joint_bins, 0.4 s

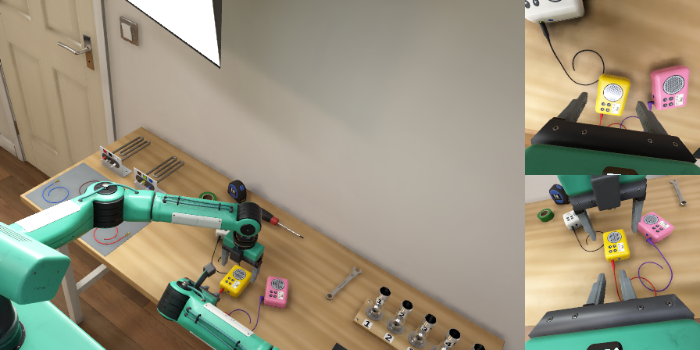R joints 66 28 -90 121 20 -89 89, 559 -41 75, 72 5 -69, 7 -100 -1, 26. L joints 79 3 -85 59 80 -89 60, 681 -49 66, -5 0 -100, 7 -100 0, 91. Torso joints 610. Camera -81 -498 1213, 66 37 -66, 57 -81 13

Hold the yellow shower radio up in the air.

128 128 128 128 128 128 128 60 117 126 125 121 120 138 124 211 128
